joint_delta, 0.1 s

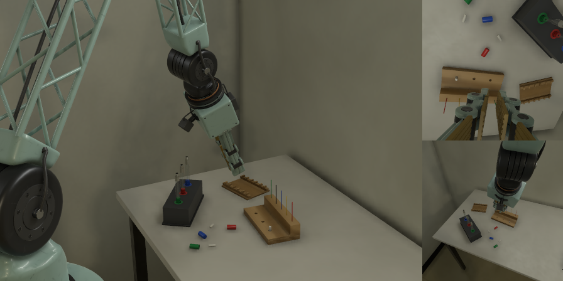R joints 54 35 129 22 -11 17, 444 -607 198, 21 -40 -89, 97 -2 23, 14. Torso joints 161. Base. Camera -929 69 895, 84 -38 -38, -42 -91 -3

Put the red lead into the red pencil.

R558520434461617461500 B500500500
